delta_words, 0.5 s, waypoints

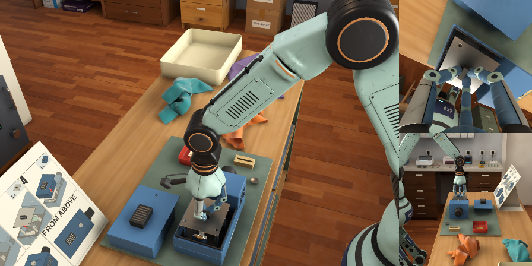R -1 745 599, 0 100 -1, 35 1 94, 10, tips 0 -17 147, 8 7 145, -8 7 145. Base. Camera 1679, -1 64 77, 100 2 0

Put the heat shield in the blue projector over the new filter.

R right 1 down 11 away 1 tipnear 1 tipleft 1 close 10t500507497i498495498m503495498 B500500500
